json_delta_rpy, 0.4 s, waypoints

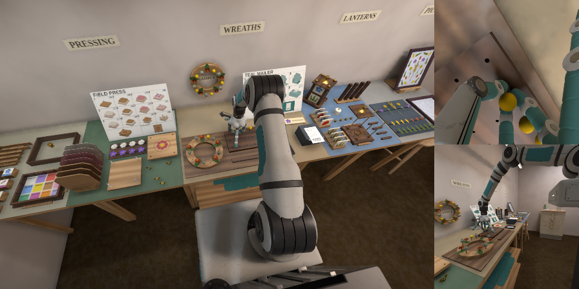R 677 -74 44, 0 0 -100, 6 -100 0, 7, tips 0 -11 146, 108 -35 133, 7 9 147, -7 9 147, -109 -35 133. Base. Camera 14 173 942, 55 -10 -83, -19 -98 0

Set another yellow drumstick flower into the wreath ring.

{"arm": {"position": {"x": -1.1, "y": -0.5, "z": 23.5}, "rotation": {"roll": 0.1, "pitch": 0.1, "yaw": 0.8}, "grip": 0.02, "thumb": {"thumb_x": 0.0, "thumb_y": 2.4, "thumb_z": -0.3}, "index": {"index_x": 3.2, "index_y": -1.1, "index_z": -3.2}, "middle": {"middle_x": -2.0, "middle_y": -1.1, "middle_z": -1.2}, "ring": {"ring_x": 2.0, "ring_y": -1.1, "ring_z": -1.2}, "little": {"little_x": -2.9, "little_y": -1.0, "little_z": -3.0}}, "base": {"forward": 0.2, "left": 0.5, "turn_left": 0.0}}
